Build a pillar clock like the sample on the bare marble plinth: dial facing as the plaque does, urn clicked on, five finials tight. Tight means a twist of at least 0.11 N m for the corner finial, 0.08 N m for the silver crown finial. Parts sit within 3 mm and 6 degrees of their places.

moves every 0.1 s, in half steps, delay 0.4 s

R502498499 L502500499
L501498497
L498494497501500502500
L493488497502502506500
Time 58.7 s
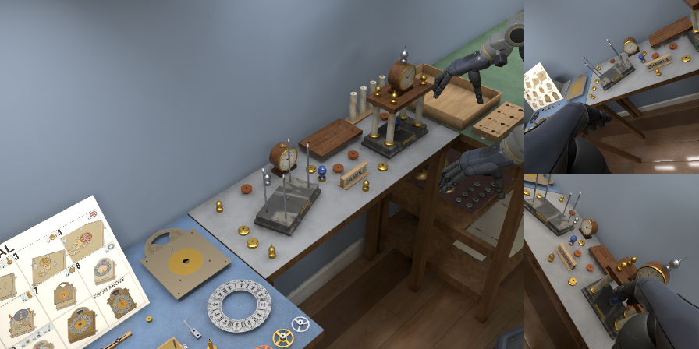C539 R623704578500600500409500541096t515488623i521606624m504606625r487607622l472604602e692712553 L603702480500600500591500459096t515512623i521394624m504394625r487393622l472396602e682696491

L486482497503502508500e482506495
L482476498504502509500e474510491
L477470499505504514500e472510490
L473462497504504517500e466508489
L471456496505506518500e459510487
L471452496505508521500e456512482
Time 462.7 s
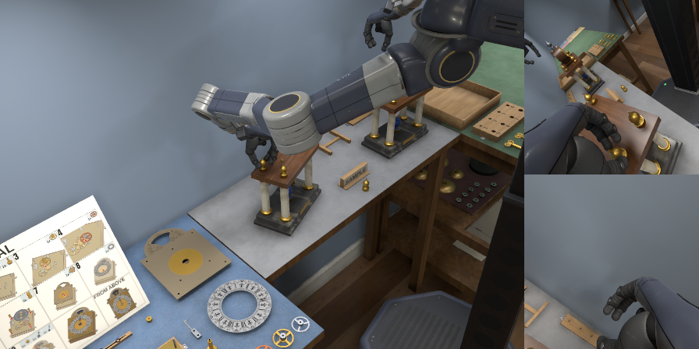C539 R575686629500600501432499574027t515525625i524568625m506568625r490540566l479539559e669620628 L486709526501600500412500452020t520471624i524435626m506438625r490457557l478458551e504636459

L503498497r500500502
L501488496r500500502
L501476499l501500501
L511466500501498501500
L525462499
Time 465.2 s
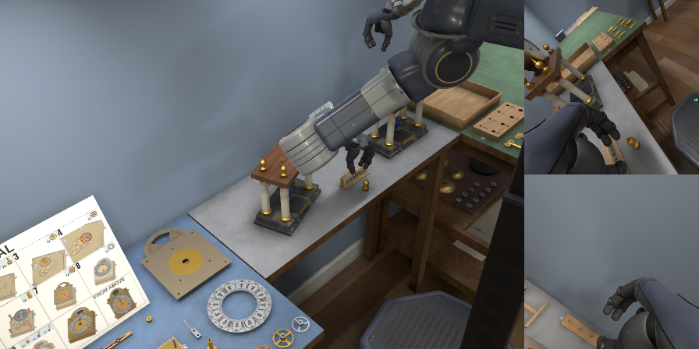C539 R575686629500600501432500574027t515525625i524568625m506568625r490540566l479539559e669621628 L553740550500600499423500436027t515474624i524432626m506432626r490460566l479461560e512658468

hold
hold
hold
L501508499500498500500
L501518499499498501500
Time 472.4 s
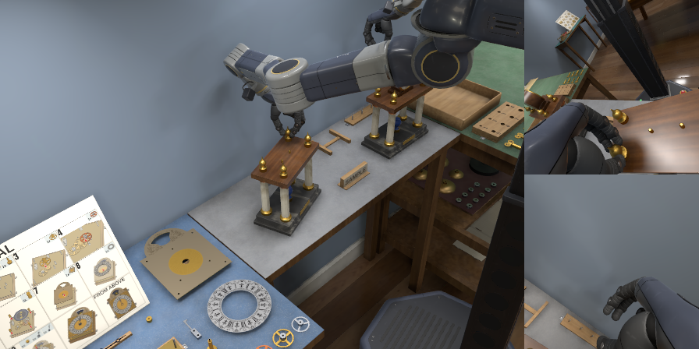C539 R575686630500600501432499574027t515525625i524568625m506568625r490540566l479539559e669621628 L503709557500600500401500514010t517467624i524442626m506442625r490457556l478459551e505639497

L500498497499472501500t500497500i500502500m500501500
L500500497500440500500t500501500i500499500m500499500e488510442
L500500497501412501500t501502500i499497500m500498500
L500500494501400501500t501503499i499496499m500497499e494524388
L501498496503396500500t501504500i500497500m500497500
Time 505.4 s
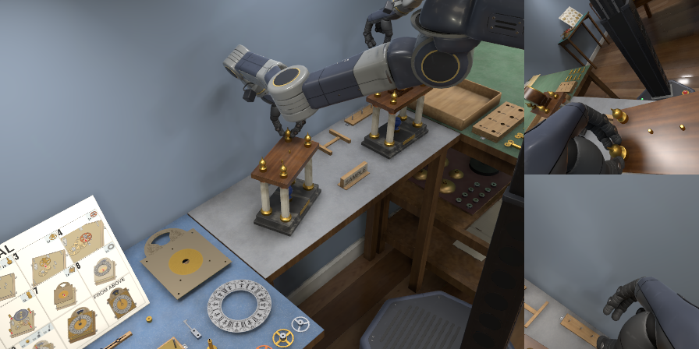C539 R575686630500600501432500574027t515525625i524568625m506568625r490540566l479539559e669621628 L503710557500600500400500498015t515468624i524439625m506438625r490458557l478459552e506644493

L501500499500402500500
L504500498500406500500e538536440
L504500498500410500500
L501498499501412501500e539540476
L501498499501412501500t500501500m500499500r500502503l500500502
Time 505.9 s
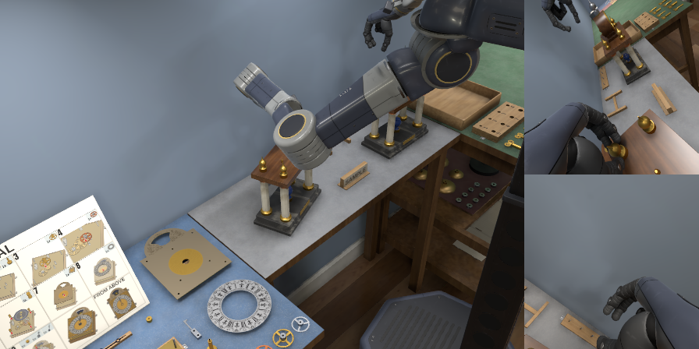C539 R575686629500600501432499574027t515525625i524568625m506568625r490540566l479539559e669620628 L503710557500600499445499416018t515469624i524437625m506436625r490458557l478459552e510653464

L503498500500408500500i500499500
L501500499500402500500r500502503
L500500500499398501500t500501500r500500502l501502503
L501502499499398501500t500501500r500500502l501502503e530542577
L501502499497406500500r500500502l501501503
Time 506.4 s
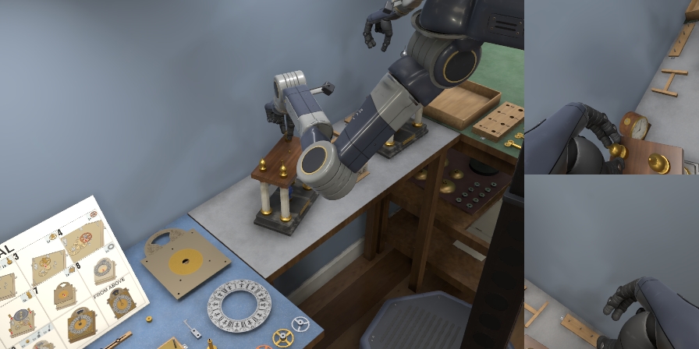C539 R575686629500600501432500574027t515525625i524568625m506568625r490540566l479539559e669621628 L503710557500600500528500404018t515469624i524437625m506436625r490459558l478459552e521664454

L501502496497420500500i500499500r500500502l500500503
L501502496497454500500r500500502l500500502
Lr500500502l500500502
L500500494497498500500r500500502
L503500494
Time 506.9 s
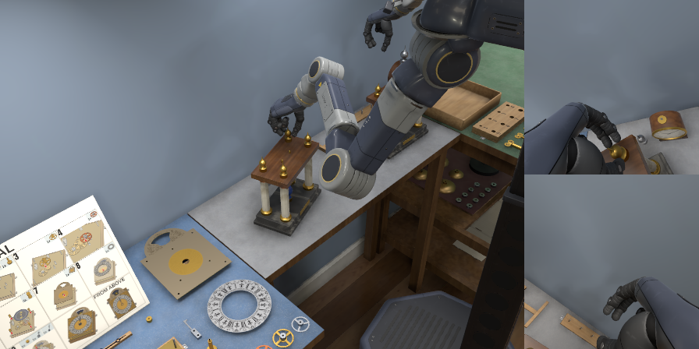C539 R575686630500600501432500574027t515525625i524568625m506568625r490540566l479539559e669621628 L503709557501600501593500465020t514471624i524436625m506435625r490460562l479461557e531677470

hold
Lr500500501
hold
L501502499
L500502497
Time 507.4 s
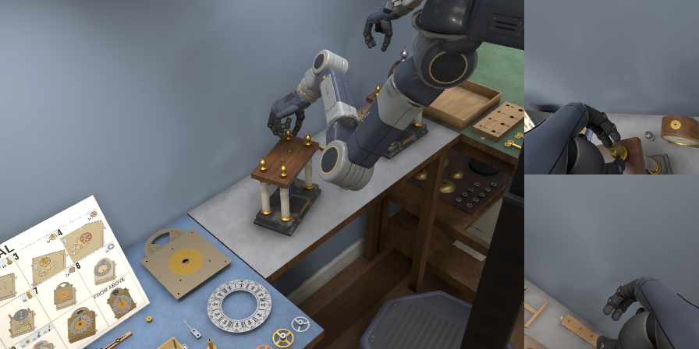C539 R575686629500600501432499574027t515525625i524568625m506568625r490540566l479539559e669621628 L503710557500600500599500485021t514471624i524435625m506435625r490460565l478461559e532678476

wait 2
Lm500501500
L501496499500502500500t501497500i500504500m500505500
L503494500500504500500
L501496499501510501500t500497501m500505500
L501498499501520501500t500497501i500504501m500501500e496496480
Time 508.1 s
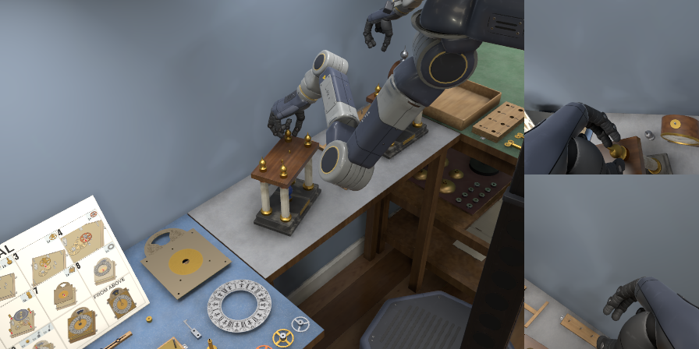C539 R575686629500600501432500574027t515525625i524568625m506568625r490540566l479539559e669621628 L503710557500600500599500484021t514471624i524435625m506435625r490460566l478461559e532678476

L500498497500548500500t500502500
L500500497500574500500i500505500e493488437
L501500496501584499500i500507499
L501498496501586499500t500492498i499504498m500503498e472464439
L503498497501588499500t501482496i498508497m500508497r500500498l500500498
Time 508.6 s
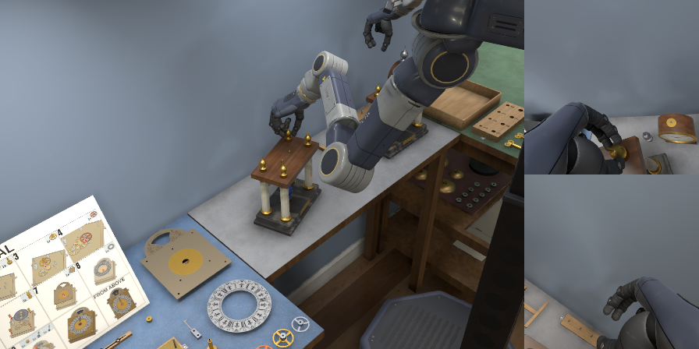C539 R575686630500600501432500574027t515525625i524568625m506568625r490540566l479539559e669621628 L503709557500600500596500471014t515468625i524440626m506439626r490460566l478461559e531677474

L501500496501588499500t502474491i497512495m499512495r500500497l501500497
L501498496501586499500t502474491i497513495m499512495r500500497
L500500497500586500500i497514494r500500497l501499497
L497500497500586500500m500513494r500500497
L497498497501586499500r500500497l500500498
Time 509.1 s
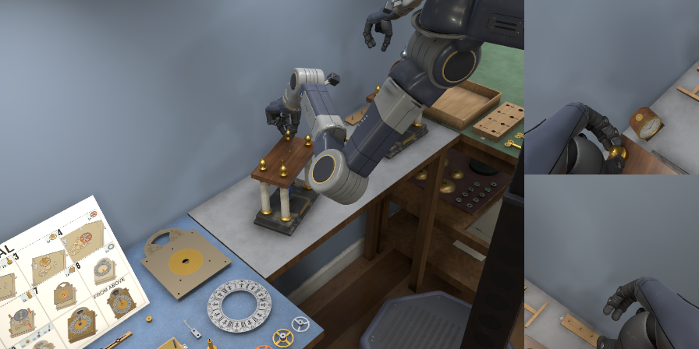C539 R575686629500600501432500574027t515525625i524568625m506568625r490540566l479539559e669621628 L503710557500600499545499411011t515467624i524442626m506440625r490460565l478461558e525670458

L499498499501580499500r500500497l500500498
L500498500501568499500
L500496500501540499500r500499497l500499498
L500496500501514499500
hold
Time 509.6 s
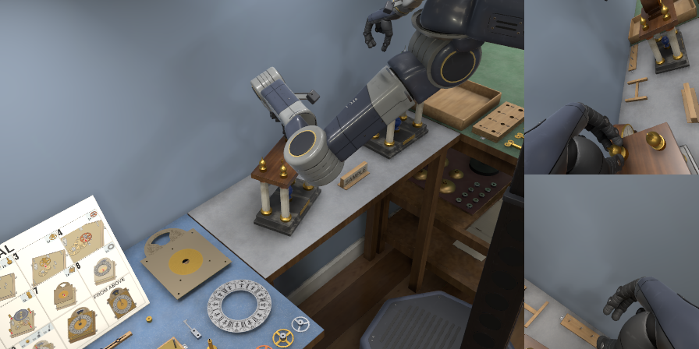C539 R575686629500600501432499574027t515525625i524568625m506568625r490540566l479539559e669621628 L503710557500600499467499406009t516465624i525443625m506440625r490460560l479460555e513656458

Lt500476490m500512494r499499499l500499499
L501498499500506500500
L501498499500528500500
L501498499499552501500i497513495r500498499l500500499e480476552
L501498499500564500500t499479492i497512496m499511495
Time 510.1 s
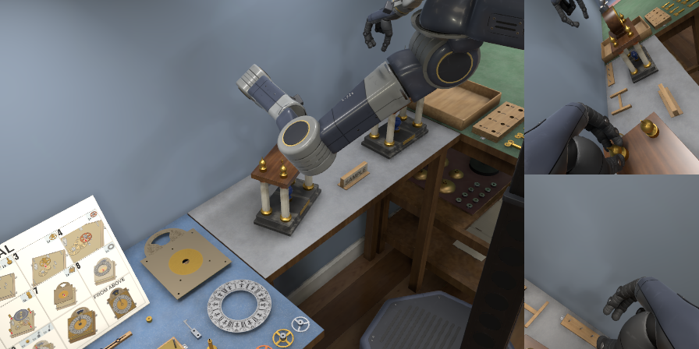C539 R575686629500600501432499574027t515525625i524568625m506568625r490540566l479539559e669621628 L503710557500600500444500417009t516466624i525443625m506441625r491459557l479459552e511654464

L501498499500564500500t499482493i497510496m499509496
L501498499500560500500t498480492i496512495m499510495
L501498499500552500500t498477491i497514495m500511495
L501498499500530500500t497476490i497515494
L501498499500510500500t496476490
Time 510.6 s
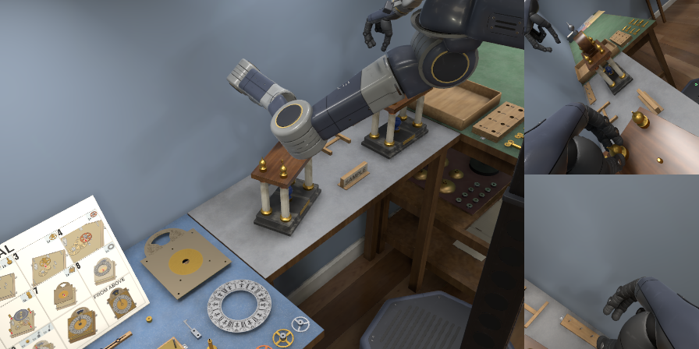C539 R574686630500600501432499574027t515525625i524568625m506568625r490540566l479539559e669620628 L503710557500600500417500445009t517465624i525442626m506441625r490457556l478458551e508651473

Lt495477490
hold
hold
Lt494477490
L503496497
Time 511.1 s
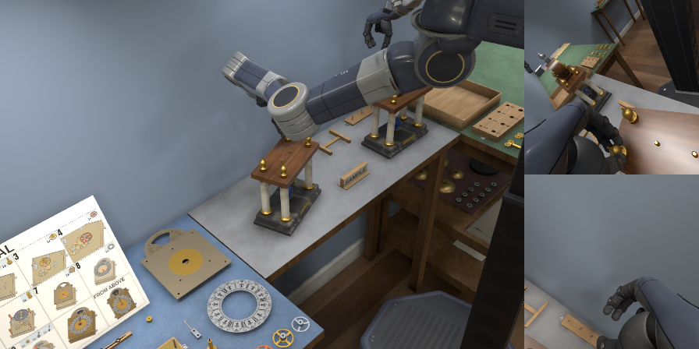C539 R575686629500600501432500574027t515525625i524568625m506568625r490540566l479539559e669620628 L503710557500600500404500472008t519465624i525442626m506442625r490457556l478458551e507647485

hold
Lt493477490
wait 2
L504496498500522500500e496484529
L504496498500542500500t492477490
L503496497500550500500
L503496497500550500500
L503496497500546500500t491477490i497513495
L503496497500540500500
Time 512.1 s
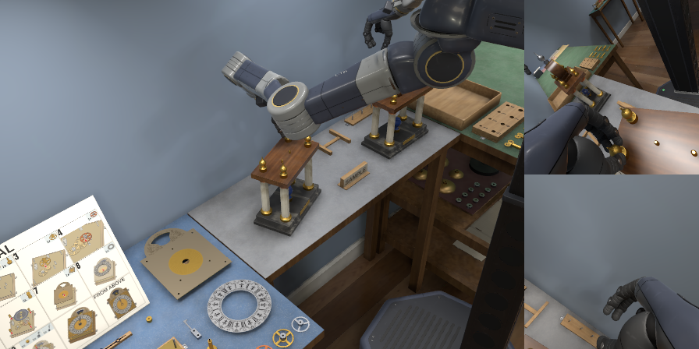C539 R575686629500600501432500574027t515525625i524568625m506568625r490540566l479539559e669621628 L503710557500600500402500478008t518465624i524442626m506442625r490457556l478458551e506646487

L503496497500524500500
Lt489476490m500509496
hold
hold
L503496497499490501500t494488496i499507498m500504498
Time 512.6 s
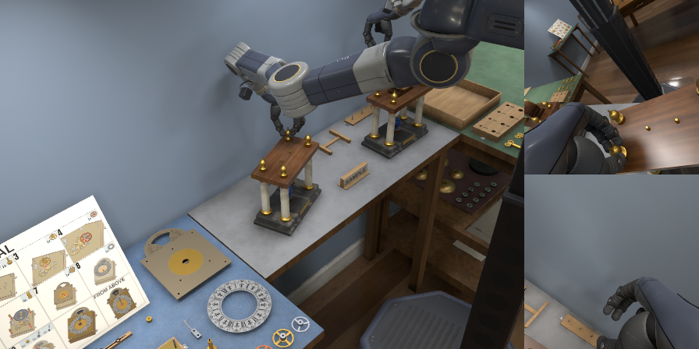C539 R575686630500600501432500574027t515525625i524568625m506568625r490540566l479539559e669621628 L503710557501600500402501521008t519465624i524442626m505442625r490457556l478458551e508642499

L501496496499472501500t500501500i500501500m501500500e493500478
L501496496501440501500t500502500i500499500m500499500
L501498496501412501500t500502500i499497500m500498500
L500500494500398500500t500503499i500496499m500497499e501536392
L500500494501394499500t499504499i500493499m500495499r500501502l500501501
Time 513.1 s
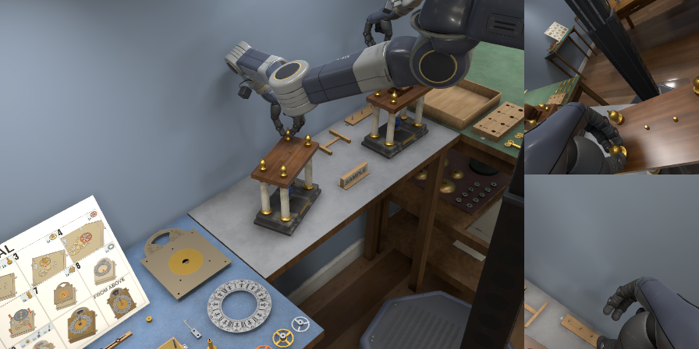C539 R575686630500600501432500574027t515525625i524568625m506568625r490540566l479539559e669620628 L503710557500600499402500517009t519466624i525442626m505442625r490457556l478458551e508642499

L501500496501394499500t498503500i500495500m501495500r500503503l501503503e522536396
L501498499501396501500t497502500i499497500r500502506l501502505
L504500498500400500500m501499500r500501504
L504500498500406500500l500500502e541540443
L504500498500410500500r500500502l500499503
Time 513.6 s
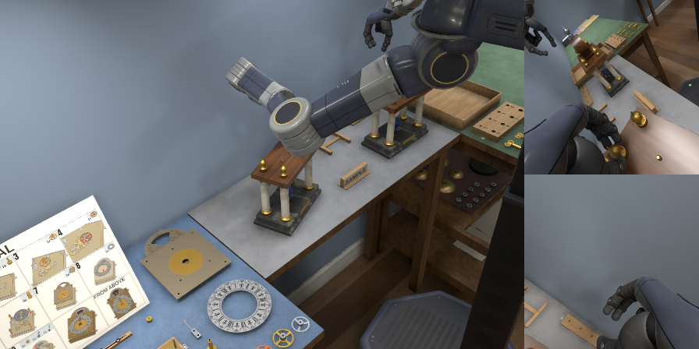C539 R575686629500600501432500574027t515525625i524568625m506568625r490540566l479539559e669621628 L503709557500600499423500436020t518471624i525436625m505436625r490458557l478459551e507650475

L503498500500410500500e540542480
L503498500500412500500r500500502
L501500499500414500500r500500502l500500501
L501500499500428503500r500500502
L501500499499460501500r500500502l500501501
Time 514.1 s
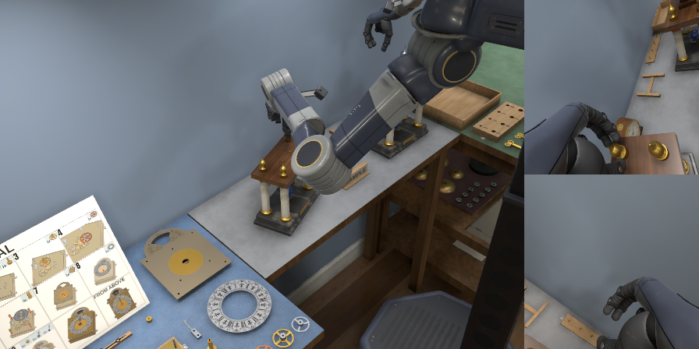C539 R575686629500600501432500574027t515525625i524568625m506568625r490540566l479539559e669620628 L503709557501600499504499400023t516472624i524434625m506434625r490460562l478460557e517660456

hold
hold
Ll501500501
hold
hold
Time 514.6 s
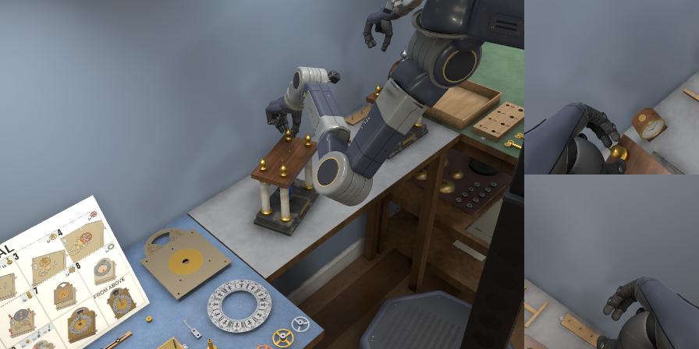C539 R575686630500600501432500574027t515525625i524568625m506568625r490540566l479539559e669620628 L503709557500600500559500419023t516472624i524434625m506434625r490460565l478461559e527671458

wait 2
L501502499500502500500t499497500i500504500m500504500
L501502499500504500500
L501500499500510500500t500497500i500505500m500504500
L500500497501518501500t500497500i500505500m500504500
L500500497500536500500i500505500m500504500
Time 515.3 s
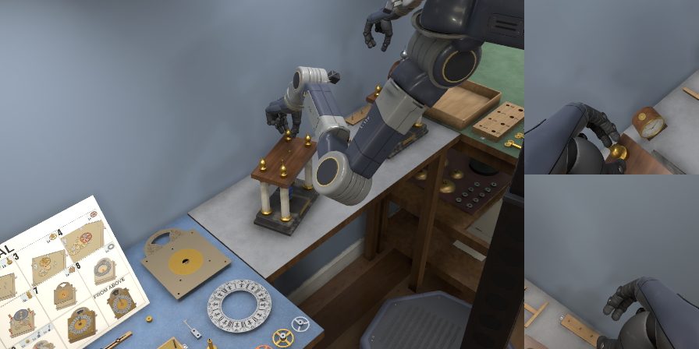C539 R575686629500600501432500574027t515525625i524568625m506568625r490540566l479539559e669621628 L503709557500600500559500419023t516472624i524434625m506434625r490460566l479461560e527671458

L501500496500552500500t500502500i500505500m500499500
L501500496500558500500t501493498i499504498m500503498r500500499l500500499
L501498496501560499500t501483495i498507497m499507497r500500497l500500497
L503498497501560499500t502476491i497512495m499512495
L501498499500560500500i498513495r500500497l501500497
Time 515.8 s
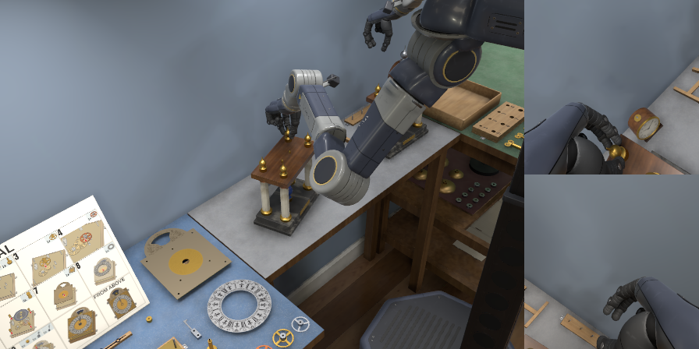C539 R575686629500600501432500574027t515525625i524568625m506568625r490540566l479539559e669621628 L503710557500600500544500410014t515468624i524440626m506440625r490460566l479461560e525669456

L501498499500556500500t500481493m500509496r500500497l501499498e473474524
L501496499501548499500t497486495i499511496m500506498l501499498
L504496498501528499500r500500497l500500498
L504496498t494484494i497511496l500500498
Lt494481493i497512496m501507497r500499497l500500498
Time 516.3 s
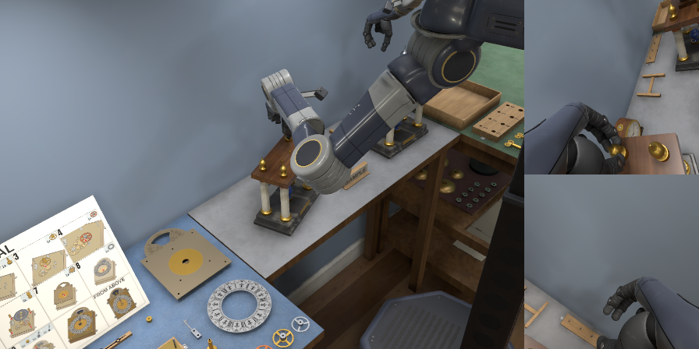C539 R574686629500600501432500574027t515525625i524568625m506568625r490540566l479539559e669621628 L503710557500600499490499401009t518466623i523440625m505442624r490460563l479461557e516659456

Lt494479492i497513495m501508496l500499498
L504498498500504500500r500499498l500499498
L504498498500524500500t493479492
L506498497500544500500t492479491r499499498l500499499
L506498497500552500500
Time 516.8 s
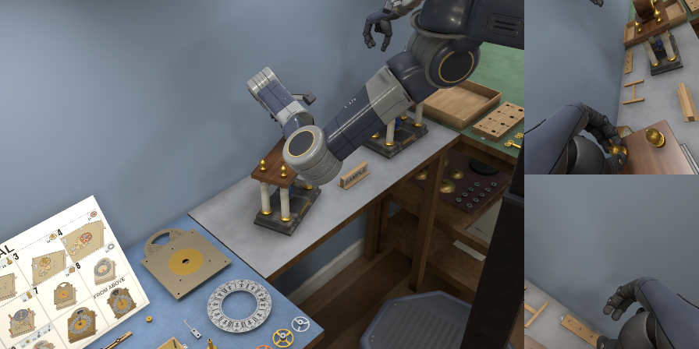C539 R574686629500600501432500574027t515525625i524568625m506568625r490540566l479539559e669620628 L503710557501600500468500405008t520465623i524441625m505443624r490460559l479460553e513657459

L506498497500554500500e478478545
L506498497500550500500t488480491m500506496r500499499
L507498495500544500500
L507496495500528500500t485480491i497515494m500505497r500499500
hold
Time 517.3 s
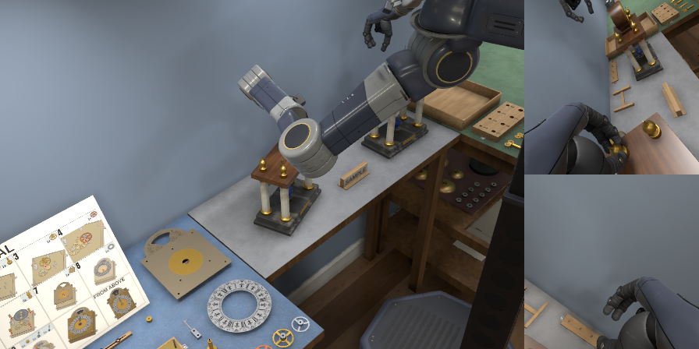C539 R574686630500600501432500574027t515525625i524568625m506568625r490540566l479539559e669620628 L503710557500600500445500417007t522464623i524441625m506444624r490458556l478458551e511655465

hold
Lt494486495i498511496m500504498
Lt496495499i500504499m500501500
L504496496t500501500i500499500m500500499
Lt500502499i500496500m500499499
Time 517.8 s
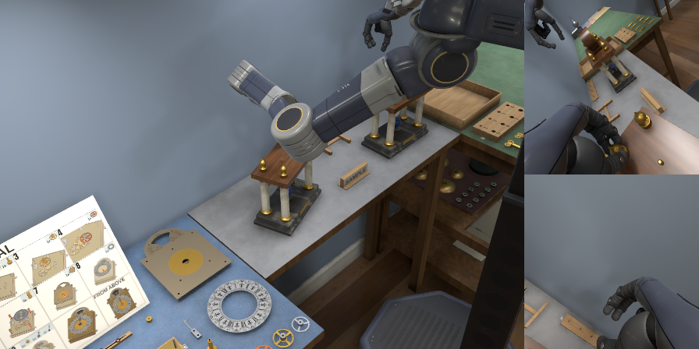C539 R574686630500600501432500574027t515525625i524568625m506568625r490540566l479539559e669621628 L503710557500600500423500436007t523464623i524440626m505445623r490457556l478458551e508652472

Lt500503499i500495500m500498499
Lt500504500i500495500m500497500
Lt495510501i500491500m501489501r500502503l501502502
Lt494508501i500493500m501487501r500503504l501503503
Lt494506501m501492501r500502506l501502506
